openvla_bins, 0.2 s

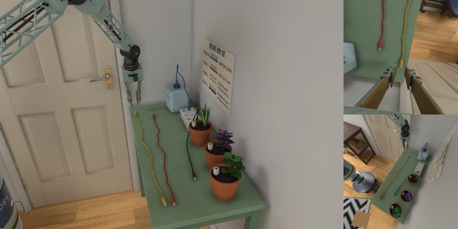R -236 -83 1626, -1 79 61, -97 14 -21, 30. Camera 776, -3 -88 -47

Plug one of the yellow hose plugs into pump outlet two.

128 128 128 128 128 128 44
